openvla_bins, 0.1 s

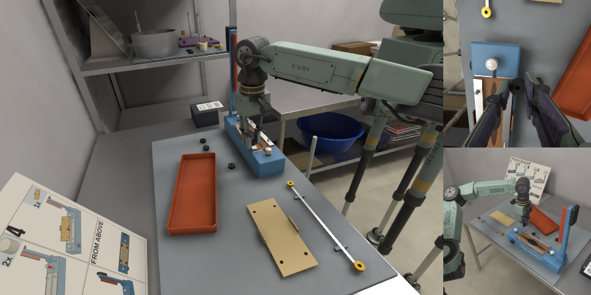R 92 -25 669, 7 83 56, -93 26 -27, 22. Base. Camera 1281, -6 -83 -55

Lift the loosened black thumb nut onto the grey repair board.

120 142 128 128 129 128 0 128 128 128
